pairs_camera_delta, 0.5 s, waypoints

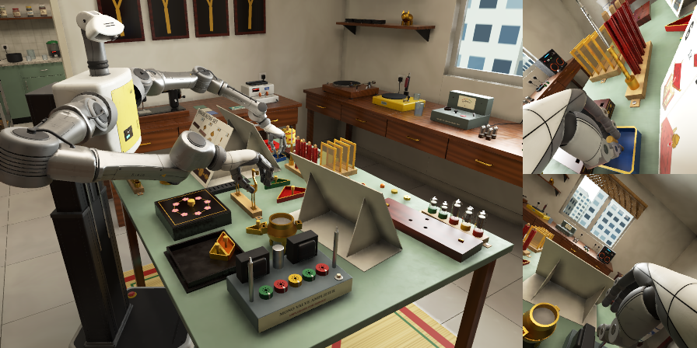R -12 28 1090, 40 75 53, 82 -55 17, 27, tips 15 29 134, 25 72 136, 6 72 135, -11 73 131. L 84 -119 2058, 7 91 40, -93 -8 35, 6, tips 17 -39 134, 25 -59 136, 6 -64 135, -11 -56 131. Base. Camera 784, -2 -91 -41

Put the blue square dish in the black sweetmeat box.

R: position x=+0 y=+0 z=+0 grip=+1 thumb thumb_x=+0 thumb_y=+0 thumb_z=+0 middle middle_x=+0 middle_y=+0 middle_z=+0 ring ring_x=+0 ring_y=+0 ring_z=+0 | L: position x=-1 y=-43 z=-23 rotation rx=+0.0 ry=+0.9 rz=+0.4 grip=-6 thumb thumb_x=+1 thumb_y=-8 thumb_z=-2 index index_x=-1 index_y=+4 index_z=-1 middle middle_x=+0 middle_y=+4 middle_z=-1 ring ring_x=+0 ring_y=+0 ring_z=+0 | base forward=+0 left=+0 turn_left=+0.0
